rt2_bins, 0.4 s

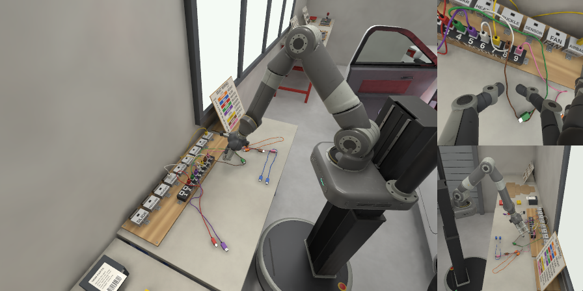R 530 -262 116, 41 -14 -90, -11 -99 10, 23, tips 0 -24 176, 30 124 157, 0 22 178, -30 125 157. Base. Camera 528 639 951, 4 -76 -65, -100 -4 -1

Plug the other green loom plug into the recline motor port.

0 125 126 91 128 128 128 217 128 128 128 128 128 128 128 128 128 128 128 128 128 128 128
